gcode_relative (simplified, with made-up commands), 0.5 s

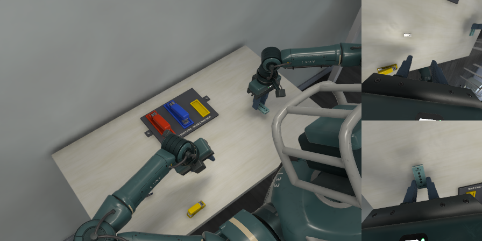R 449 -246 52, -4 7 -100, -2 100 8, 24. L 350 88 119, 1 -47 -88, -16 -87 47, 48. Base. Camera -68 467 1124, 47 -34 -81, -59 -81 -1

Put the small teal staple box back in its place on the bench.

T1 G91 G1 X3.4 Y-14.0 Z-37.2 A-3.5 B-0.6 C7.4 S31.9
T2 G91 G1 X-23.7 Y27.1 Z-15.5 A11.0 B9.3 C28.4 S48.0
